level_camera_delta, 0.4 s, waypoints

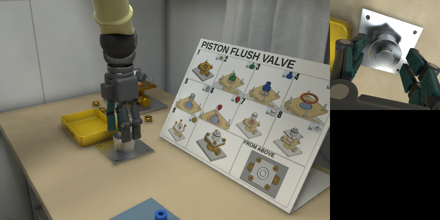R -109 376 784, 0 100 0, 57 0 -82, 68. Camera 437, 0 38 92, 100 0 0

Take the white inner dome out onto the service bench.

R500435515500500500500
